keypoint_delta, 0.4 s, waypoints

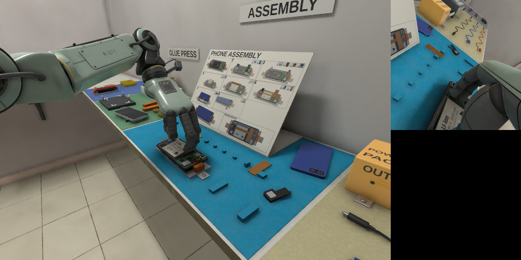R -49 247 473, 0 100 0, 59 0 -81, 66, tips 19 12 149, 30 95 150, 8 99 150, -13 48 80. Camera 301, -2 43 90, 100 4 0

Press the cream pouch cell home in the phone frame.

R517500518515500480486500520t500514500i500490500m500488500r500500500
